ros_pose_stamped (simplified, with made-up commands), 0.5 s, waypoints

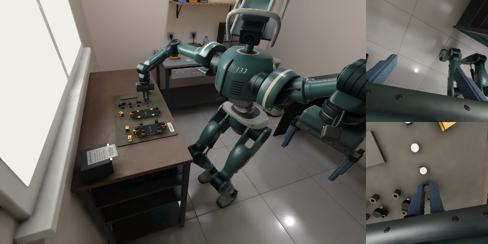R 373 -449 25, 0 0 -100, -97 24 0, 11. L 305 464 319, 0 0 -100, 0 -100 0, 110. Base. Camera 736 529 649, -44 -64 -62, -84 54 4
right_pose: {position: {x: 0.3732, y: -0.4489, z: 0.0252}, orientation: {x: -0.617, y: 0.787, z: -0.001, w: 0.000}}
right_gripper: {position: 0.0108}
left_pose: {position: {x: 0.3047, y: 0.4641, z: 0.3185}, orientation: {x: -1.000, y: 0.000, z: 0.000, w: 0.000}}
left_gripper: {position: 0.1100}
base: {forward: 0.0000, left: 0.0000, turn_left: 0.000}

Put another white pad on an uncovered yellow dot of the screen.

right_pose: {position: {x: 0.3859, y: -0.3736, z: 0.0461}, orientation: {x: -0.616, y: 0.787, z: 0.000, w: 0.000}}
right_gripper: {position: 0.0083}
left_pose: {position: {x: 0.3045, y: 0.4643, z: 0.3184}, orientation: {x: -1.000, y: 0.000, z: 0.000, w: 0.000}}
base: {forward: -0.0001, left: -0.0001, turn_left: 0.000}
